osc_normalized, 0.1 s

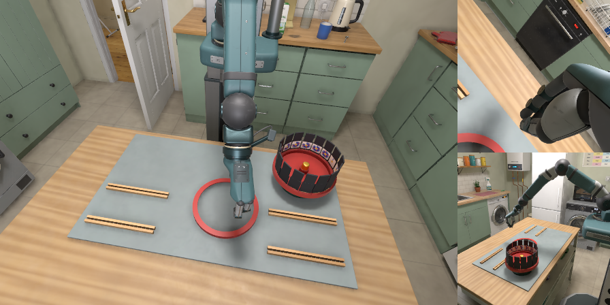R 706 136 987, -3 -2 -100, 98 21 -4, 0, tips 15 41 123, 22 53 125, 4 55 125. Base. Camera 1002 129 1479, -69 -7 -72, -15 99 5

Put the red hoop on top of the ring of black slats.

[0.003, -0.023, -0.048, 0.000, 0.001, -0.006, 0.45, 0.000, 0.000, 0.000, 0.001, 0.006, -0.003, -0.001, 0.019, 0.004, 0.000, 0.000, 0.000]
